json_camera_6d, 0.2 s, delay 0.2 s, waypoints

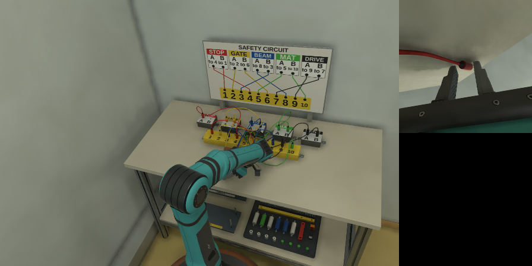R 117 195 1480, -67 53 52, -6 67 -74, 28. Base. Camera 1150, -14 -74 -66
{"arm": {"position": [0.117, 0.195, 1.480], "rotation": [0.740, 0.529, 0.417, -0.056, 0.666, -0.744], "gripper": 0.028}, "base": [0.000, 0.000, 0.000]}

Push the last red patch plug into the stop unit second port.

{"arm": {"position": [0.114, 0.196, 1.482], "rotation": [0.739, 0.529, 0.417, -0.058, 0.666, -0.744], "gripper": 0.000}, "base": [0.000, 0.000, 0.000]}
